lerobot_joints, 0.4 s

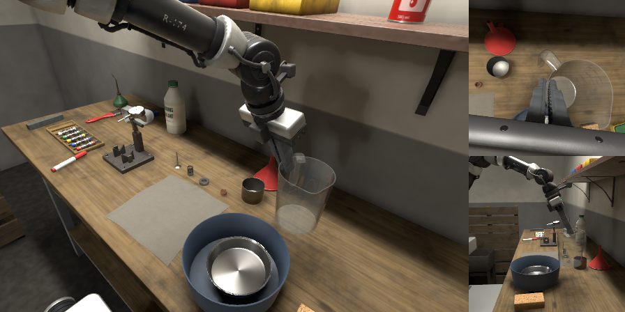R joints 6 28 -15 87 11 39 -16, 647 -191 237, 43 -14 -89, -17 -98 7, 6. Torso joints 260. Camera 185 -403 573, 66 52 -54, 64 -77 5
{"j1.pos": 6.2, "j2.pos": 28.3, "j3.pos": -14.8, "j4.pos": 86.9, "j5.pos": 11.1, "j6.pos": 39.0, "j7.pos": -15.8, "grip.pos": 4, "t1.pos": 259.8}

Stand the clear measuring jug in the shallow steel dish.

{"j1.pos": 1.2, "j2.pos": 12.2, "j3.pos": -17.1, "j4.pos": 109.7, "j5.pos": 5.8, "j6.pos": 32.3, "j7.pos": -12.3, "grip.pos": 0, "t1.pos": 259.9}
